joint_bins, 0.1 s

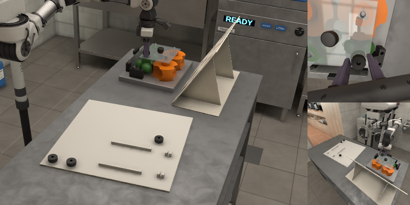R joints -92 108 90 91 72 90 -17, 623 380 1002, 0 0 -100, 30 -95 0, 37. Torso joints 622. Base. Camera 1216 -1181 1760, -28 81 -52, 93 36 5

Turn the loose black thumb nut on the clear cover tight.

128 130 129 127 126 127 88 87 127 128 128 128
